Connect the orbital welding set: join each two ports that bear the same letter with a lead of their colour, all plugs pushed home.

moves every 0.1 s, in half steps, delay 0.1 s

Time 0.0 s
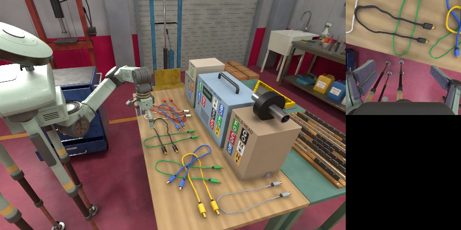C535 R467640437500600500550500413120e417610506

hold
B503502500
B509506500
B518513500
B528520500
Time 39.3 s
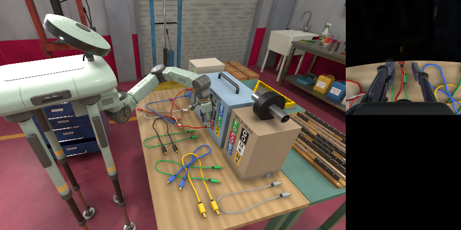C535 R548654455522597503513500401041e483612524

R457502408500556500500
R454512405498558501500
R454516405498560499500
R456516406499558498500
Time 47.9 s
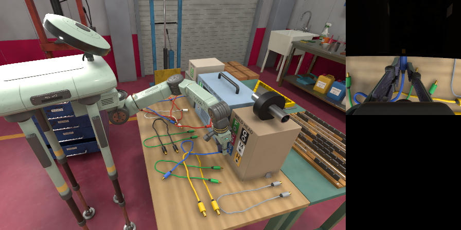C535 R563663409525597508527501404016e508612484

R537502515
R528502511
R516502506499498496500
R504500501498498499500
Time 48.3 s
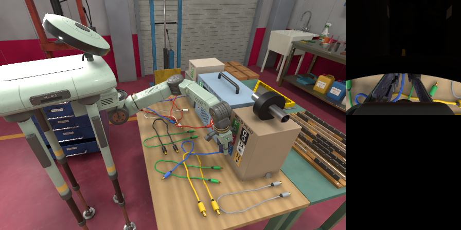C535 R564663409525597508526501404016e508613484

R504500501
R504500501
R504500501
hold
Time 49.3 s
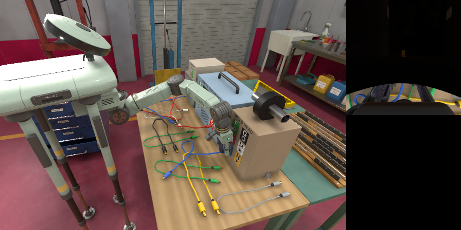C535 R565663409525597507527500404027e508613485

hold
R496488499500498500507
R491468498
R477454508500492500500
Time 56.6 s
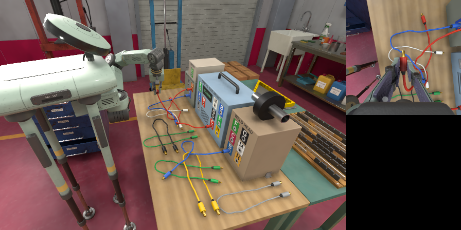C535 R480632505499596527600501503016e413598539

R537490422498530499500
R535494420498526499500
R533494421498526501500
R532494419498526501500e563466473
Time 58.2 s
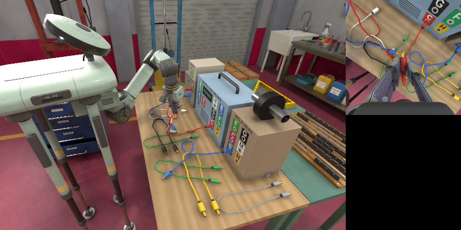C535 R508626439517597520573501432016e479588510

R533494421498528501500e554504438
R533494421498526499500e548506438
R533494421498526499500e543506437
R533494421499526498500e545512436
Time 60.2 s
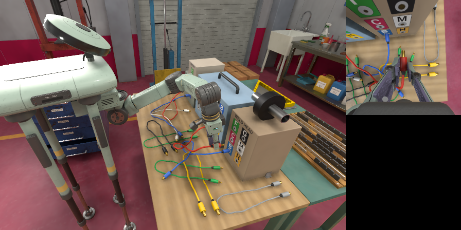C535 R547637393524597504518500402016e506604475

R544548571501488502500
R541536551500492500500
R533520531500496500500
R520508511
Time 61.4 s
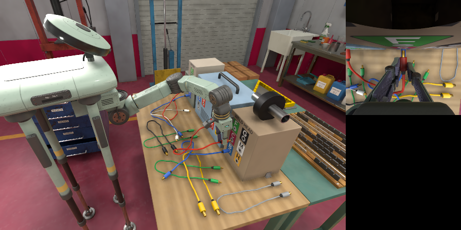C535 R561646409521598506525500403016e507609482

R527500509499500496500
R530502511500500494500
R535502514502500491500
R537502515
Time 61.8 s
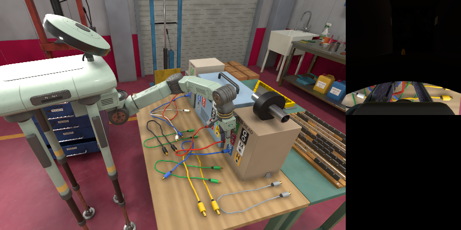C535 R564645409521598506524501403016e507609481

R537502515501498489500
R530502511
R516502506500498494500
R506500500499498498500
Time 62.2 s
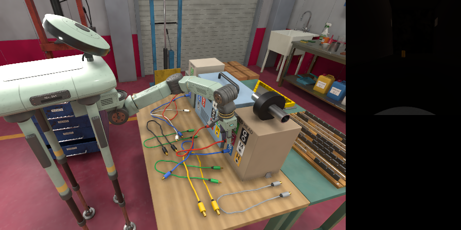C535 R565645410522597506524501403016e507609481

R504500501
R504500501500500500500
hold
hold
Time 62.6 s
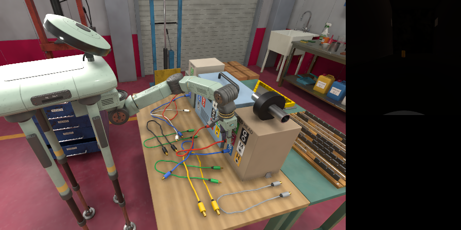C535 R565645410521598506524501403016e507609481

R506500500499500498511
hold
hold
hold
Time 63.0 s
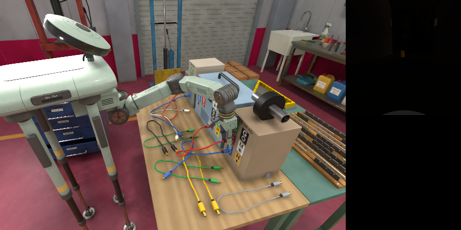C535 R565645409521598505524500403026e507609481

R503502505
hold
R503498505500500500511
R499480502
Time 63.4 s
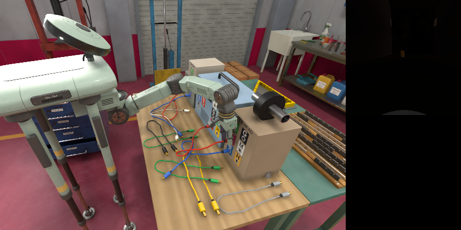C535 R565645409521598505524500403027e507609481

R491460498502504499500
R476454473501520498500
R463468446501540498500
R453494424499558498500
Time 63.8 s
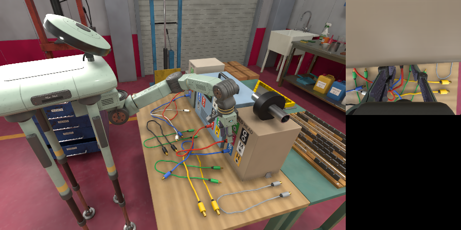C535 R561638404522597503511500401038e506606478

R448518413499566498500
R447538409499568498500e519534476
R448544413499568498500
R448550413498568501500
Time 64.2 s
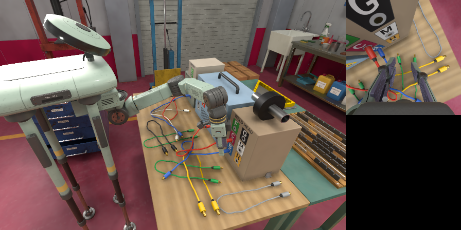C535 R550644386522597492463501407038e510611473

R450550412498568501500
R450550412498568501500
R452548412498566499500
R452550412498566499500
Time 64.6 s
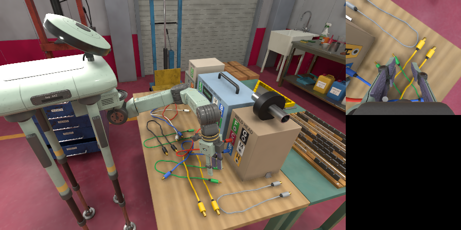C535 R540654368516597481424500435038e513619464

R452550413498566499500
R457554423498560501500
R465554437498550501500
R480548462500530500500
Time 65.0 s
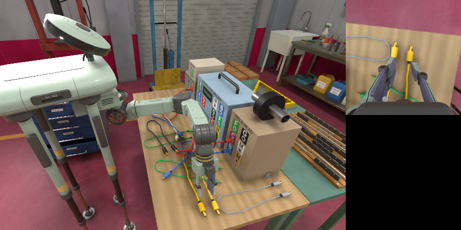C535 R531665351507597476404500472038e514627453

R491540484499512498500
R497524497
R500508500498500501500
R500500500
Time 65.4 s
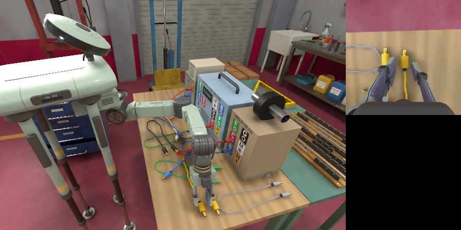C535 R530671349506597475402500478038e515630452

hold
hold
R496514499500498500500
R491528496500494500500
R493534498
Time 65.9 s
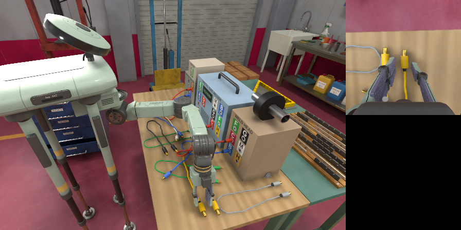C535 R529673349506597475403500477038e515631453

R498528499
R500516500
hold
R500504500
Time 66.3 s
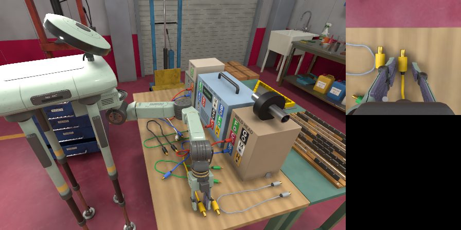C535 R529677349506597475403500475038e515633453

R500504500500500500461
hold
hold
hold
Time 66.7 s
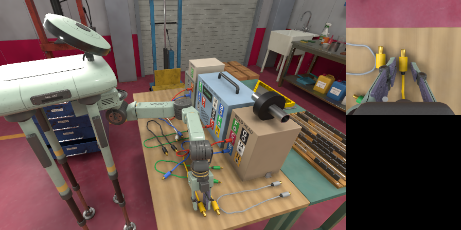C535 R529677349507597475403501475029e515633453

hold
hold
hold
hold
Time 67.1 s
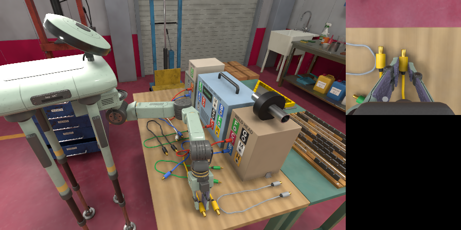C535 R529677349507597475403501475021e515633453

hold
hold
R499482502501498502500
R500460508501496502500
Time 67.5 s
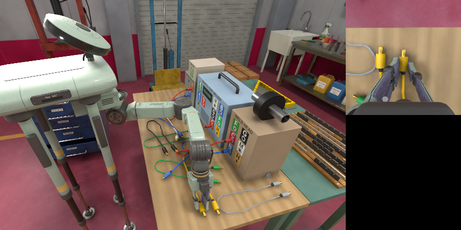C535 R529676349506597475403500475020e515632453

R506440531500484500500
R510436560500472500500e498470548
R515436581500464500500
R515440589500460500500
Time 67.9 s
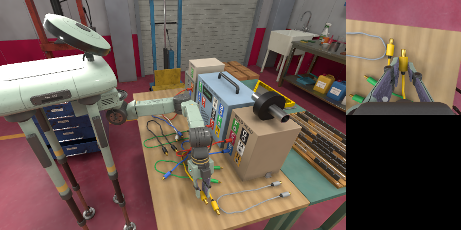C535 R530664359511596476409500459020e514626461

R517442593500456500500
R515446593502456501500
R516446591502456501500
R517444593502456501500
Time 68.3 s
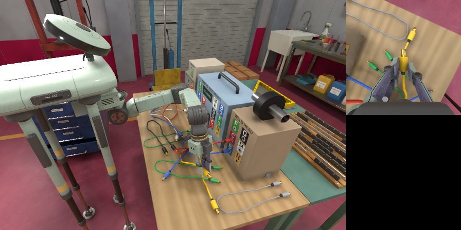C535 R534652379518596481427500432020e511618477

R517446595501456502500
R518448597501456502500
R521458600502456499500
R519472603502456499500
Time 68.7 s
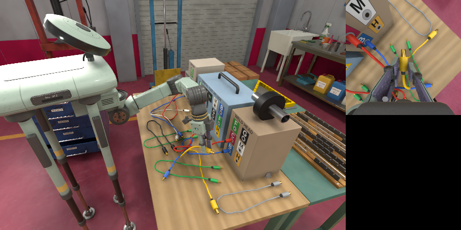C535 R537641399523597487451500413020e505612490

R520486606502454499500
R520500606501456502500e468502566
R519520603501454502500e470512566
R518542597501454502500
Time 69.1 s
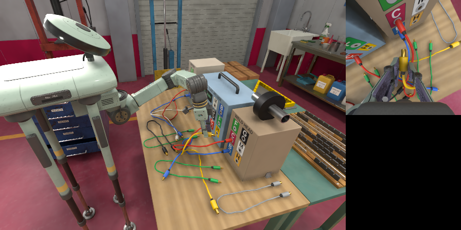C535 R541641420525597495482499402020e498611505

R517562589502454499500
R516574576502456499500
R514580558502458499500
R513578542501464502500
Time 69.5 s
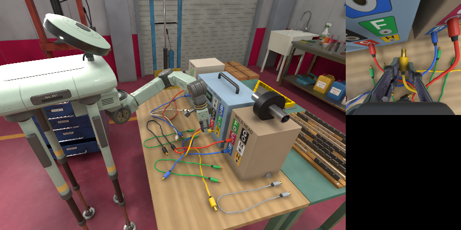C535 R544655437526597504514500401020e493616515

R519556524500476500500
R524530514500488500500
R518510506
hold
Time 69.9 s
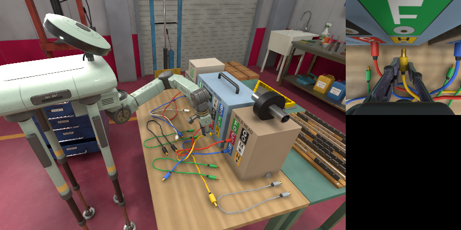C535 R548664440525597507526500403020e494619516

hold
hold
R500500500
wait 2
R511500503
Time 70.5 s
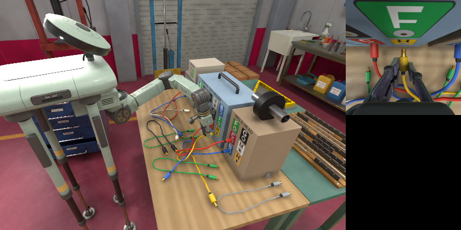C535 R549663440525597507526500403020e494619516

R522500506
R529502507500498500500
R527502507
R527500507501500496500
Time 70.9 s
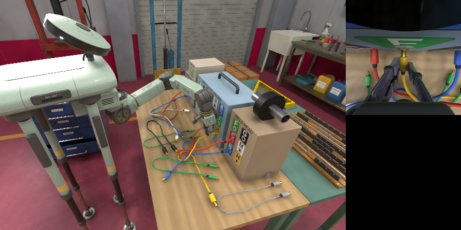C535 R553663441524597507527500404020e495619515

R531502508502502493500
R532502510
R534502512502500493500
R527502509
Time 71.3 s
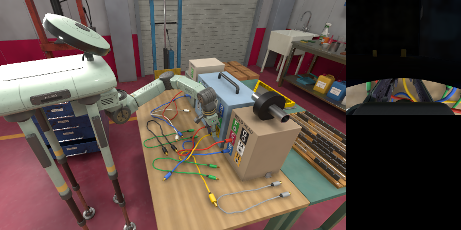C535 R556664442525597507526501403020e495620514

R525502508
R514502505501500496500
R504500501499500498500
R502500499
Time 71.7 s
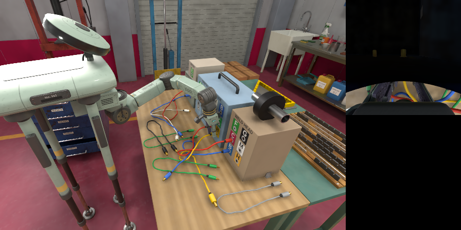C535 R556664442525597507526501403020e495619514

hold
hold
R502500501500498500511
hold
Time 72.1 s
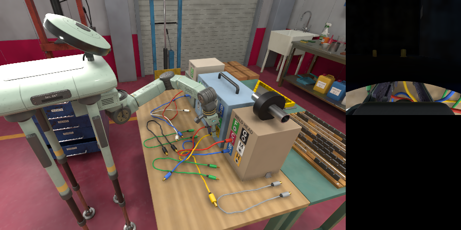C535 R556664442525597507526501404022e495619514

hold
R500500500
hold
hold
R498488499
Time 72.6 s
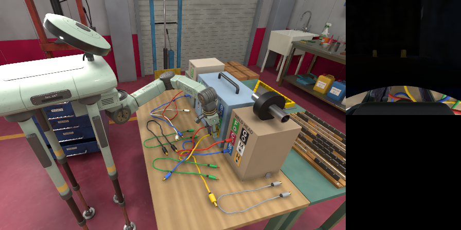C535 R556664442525597507527501404031e495619514

R491468498e498492499
R488448485500504500500
R486436462500510500500
R485430438500514500500
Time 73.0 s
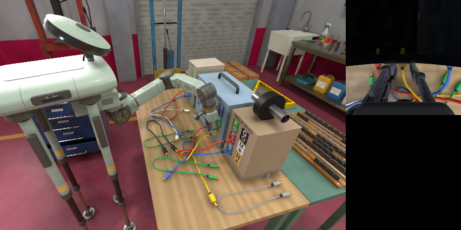C535 R554654439525597506523500403031e496616511

R485434419500516500500
R485442407500518500500
R484452403500518500500
R483464399500518500500
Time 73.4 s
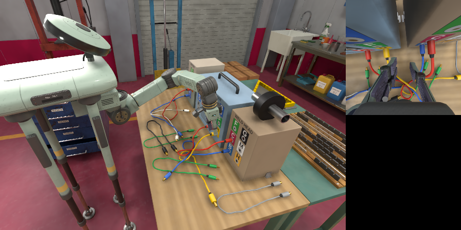C535 R551642421526597504512501401031e501608498

R482478393500518500500
R484504394498518501500
R484534403498520499500
R488566425499520498500
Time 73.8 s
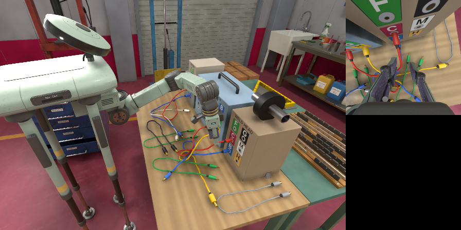C535 R548642399526597500498500400031e506607482

R493592450500520500500
R496604470498518501500
R497606480498518501500e519560507
R499588496500514500500e512552515
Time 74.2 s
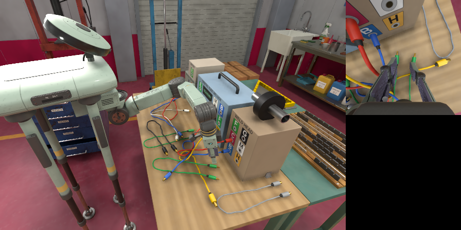C535 R547662391526597497485500401031e510617480

R503560518
R507534535
R507514542
R506502531
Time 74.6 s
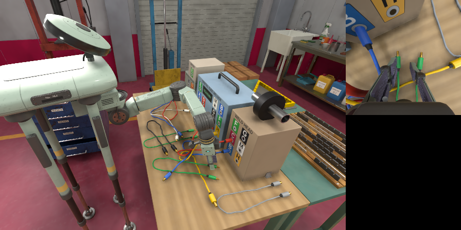C535 R548671397525597496482501402031e510622486

R502498516
R502500506
hold
hold
hold
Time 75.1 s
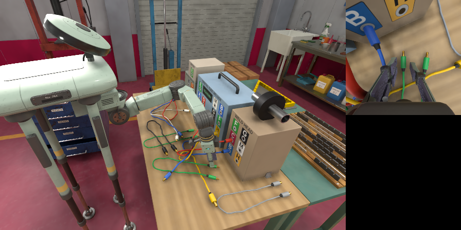C535 R548671399526597496482501402031e509622488

R500514500498500501500
R500528500
R499534502498498501500
R499528502
R498518501
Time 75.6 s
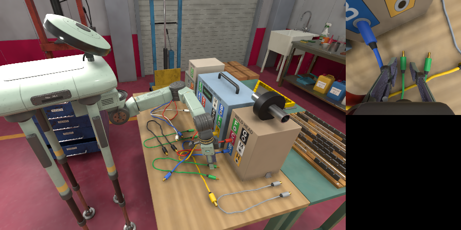C535 R548676399526597496483500401031e510625489

hold
R500504500
R500504500500500500468
hold
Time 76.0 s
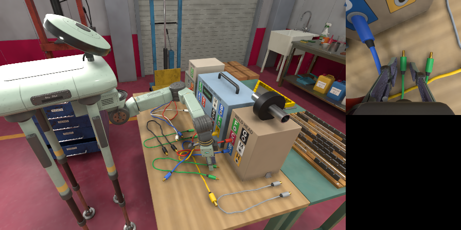C535 R548677399526597496483500401031e510625489

hold
hold
hold
hold
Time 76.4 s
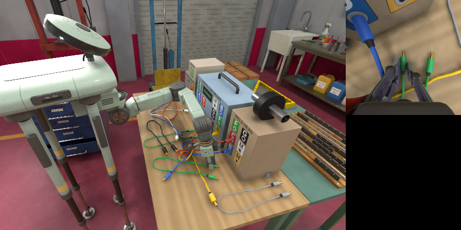C535 R548677399526596497483501401015e510625489

hold
hold
hold
hold
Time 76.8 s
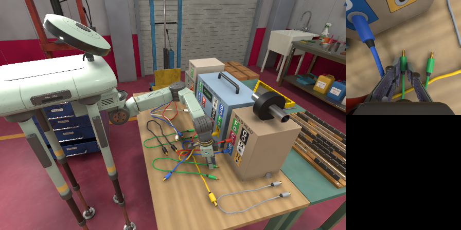C535 R548677399526596497483501401014e510625489

R500480500
R500454500498498501500
R500422500498494501500
R500402500499488498500
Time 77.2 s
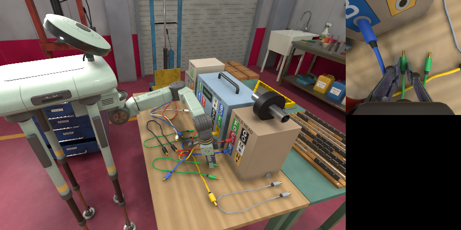C535 R548671399526596496484500401014e509621488

R500392500499484498500
R499386504499482496500
R498394523499480496500
R498408546501478496500e477458516
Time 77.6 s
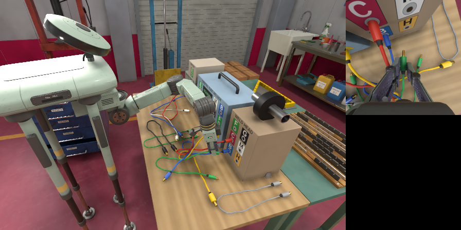C535 R548649400528596498495500400014e506609486

R497446575501478498500
R495484599501478498500
R495512613501478498500
R495522613501480498500
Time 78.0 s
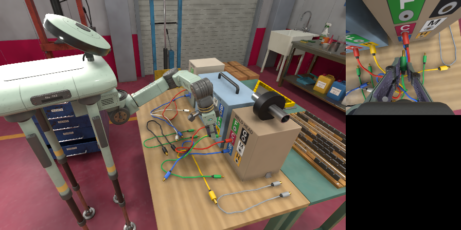C535 R547639417531595503512500401014e499606500

R498526602501482498500
R503526590501484498500
R514522567502490499500
R521516540502494499500
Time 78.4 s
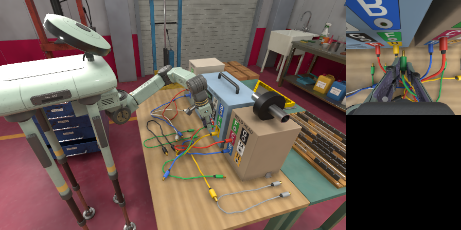C535 R547645437532594507524499403014e492610513

R517508516
hold
hold
hold
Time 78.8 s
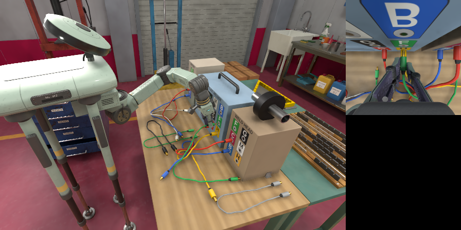C535 R549646440532594509526500403014e491610514

hold
R511500503
R522500506
R529500507
R526500505
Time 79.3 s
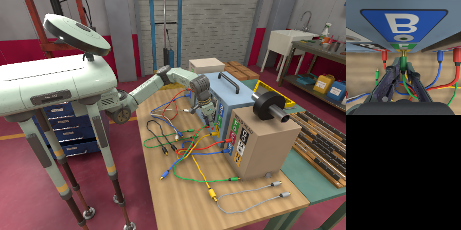C535 R552646441532594509525500403014e492610513

R529500509499500496500
R534502510500500494500
R534504512502500491500
R540504512
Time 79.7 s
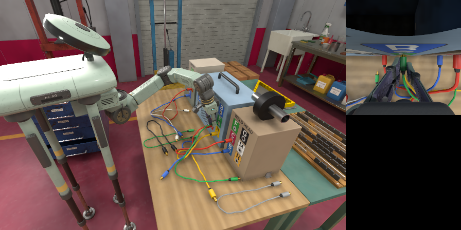C535 R555646442532595509525500403014e493611513

R539504512
R532504510
R520502505500498494500
R509502502499498496500
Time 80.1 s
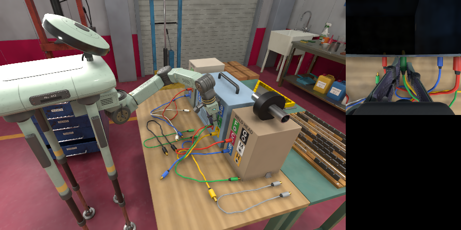C535 R556646442531595509525501403014e493611512

R506502500499498498500e502508501
hold
hold
R509502502499498498511
